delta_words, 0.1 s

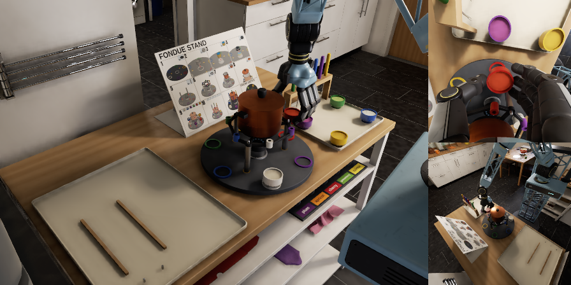R 259 613 1059, 2 100 -1, 74 -3 -67, 52, tips 0 -38 176, 30 32 178, 0 38 179, -30 32 178. Camera 727, 0 57 82, 100 0 0

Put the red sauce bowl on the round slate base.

R left 5 down 14 near 1 cw 1 close 16t500509498i500497499m500492498r500497499
